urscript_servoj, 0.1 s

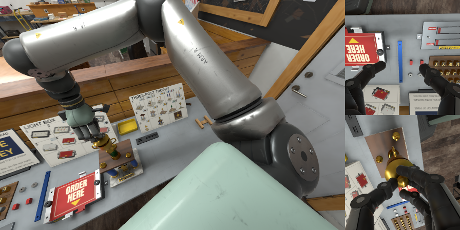R joints 121 4 -114 86 -67 43 17, 497 34 383, -18 6 -98, -90 39 18, 12, tips 0 -15 144, 23 -1 144, 0 14 147, -23 0 143. L joints 115 65 -127 87 -77 11 1, 513 500 262, 0 0 -100, 33 94 0, 55, tips 0 37 144, 23 -102 129, 0 -36 147, -23 -103 129. Torso joints 911. Base. Camera 116 -46 785, 51 -42 -75, -63 -77 0
servoj([2.1125, 0.0659, -1.9959, 1.5062, -1.1734, 0.7435, 0.2883]) # right
rq_move(231) # right
set_thumb([0.000, -0.015, 0.144]) # right
set_index([0.023, -0.001, 0.144]) # right
set_middle([0.000, 0.014, 0.147]) # right
set_ring([-0.023, 0.000, 0.143]) # right
servoj([2.0124, 1.1262, -2.2181, 1.5223, -1.3370, 0.1969, 0.0191]) # left
rq_move(143) # left
set_thumb([0.000, 0.037, 0.144]) # left
set_index([0.023, -0.102, 0.129]) # left
set_middle([0.000, -0.036, 0.147]) # left
set_ring([-0.023, -0.103, 0.129]) # left
set_torso([0.911])
set_base([0.000, 0.000, 0.0000])

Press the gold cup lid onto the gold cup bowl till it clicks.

servoj([2.0997, 0.0523, -2.0085, 1.4723, -1.1785, 0.7771, 0.2647]) # right
rq_move(255) # right
set_thumb([0.000, -0.007, 0.141]) # right
set_index([0.023, 0.000, 0.144]) # right
set_middle([0.000, -0.001, 0.141]) # right
servoj([2.0128, 1.1272, -2.2180, 1.5231, -1.3374, 0.1966, 0.0186]) # left
rq_move(142) # left
set_thumb([0.000, 0.038, 0.145]) # left
set_index([0.023, -0.101, 0.130]) # left
set_ring([-0.023, -0.102, 0.129]) # left
set_base([0.000, 0.000, -0.0003])
